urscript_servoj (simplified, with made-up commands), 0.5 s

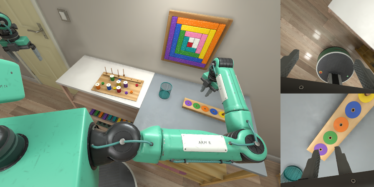R joints 114 105 -104 90 -97 99 -119, 348 -758 155, 1 -1 -100, -97 -25 0, 30. L joints 110 40 -97 87 -75 97 -133, 637 238 296, 0 0 -100, 0 -100 0, 110. Torso joints 636. Base. Camera -77 -271 753, 62 -13 -77, -17 -98 2
right: servoj([1.9853, 1.8303, -1.8086, 1.5688, -1.6863, 1.7206, -2.0801])
right: rq_move(185)
left: servoj([1.9286, 0.7024, -1.6925, 1.5196, -1.3048, 1.6946, -2.3239])
left: rq_move(0)
set_torso([0.636])
set_base([0.000, 0.000, 0.0000])

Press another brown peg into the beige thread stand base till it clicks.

right: servoj([1.9388, 1.6725, -1.8530, 1.7037, -1.5971, 1.6453, -1.7847])
left: servoj([1.9284, 0.7027, -1.6926, 1.5206, -1.3048, 1.6943, -2.3233])
set_base([0.000, 0.000, 0.0005])
